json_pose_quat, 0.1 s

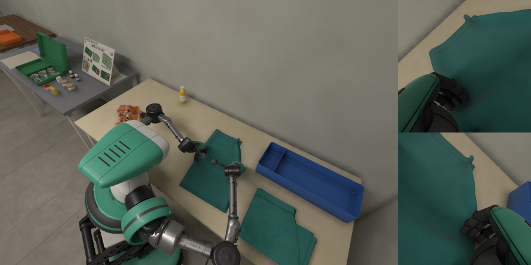R 591 -145 817, -1 0 -100, 88 47 -1, 52, tips 15 14 124, 21 80 125, 4 82 125, -13 79 122, -28 80 110. L 501 50 818, -1 -1 -100, -94 -34 1, 49, tips 15 -16 124, 21 -79 125, 4 -80 125, -13 -79 122, -28 -81 110. Base. Camera 134 -513 1761, 36 57 -74, 85 -52 1
{"right": {"position": [0.591, -0.145, 0.817], "rotation": [0.002, -0.514, -0.858, 0.002], "gripper": 0.052, "thumb": [0.015, 0.014, 0.124], "index": [0.021, 0.080, 0.125], "middle": [0.004, 0.082, 0.125], "ring": [-0.013, 0.079, 0.122], "little": [-0.028, 0.080, 0.110]}, "left": {"position": [0.501, 0.050, 0.818], "rotation": [0.007, 0.819, -0.574, 0.000], "gripper": 0.049, "thumb": [0.015, -0.016, 0.124], "index": [0.021, -0.079, 0.125], "middle": [0.004, -0.080, 0.125], "ring": [-0.013, -0.079, 0.122], "little": [-0.028, -0.081, 0.110]}, "base": [0.000, 0.000, 0.000]}

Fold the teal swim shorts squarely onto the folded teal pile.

{"right": {"position": [0.591, -0.146, 0.813], "rotation": [0.005, -0.514, -0.858, 0.007], "gripper": 0.000, "thumb": [0.018, 0.055, 0.112], "index": [0.021, 0.058, 0.121], "middle": [0.004, 0.070, 0.123], "ring": [-0.013, 0.076, 0.122], "little": [-0.028, 0.077, 0.110]}, "left": {"position": [0.501, 0.050, 0.814], "rotation": [0.010, 0.819, -0.574, -0.005], "gripper": 0.000, "thumb": [0.019, -0.057, 0.110], "index": [0.021, -0.055, 0.120], "middle": [0.004, -0.067, 0.122], "ring": [-0.013, -0.073, 0.122], "little": [-0.028, -0.076, 0.110]}}
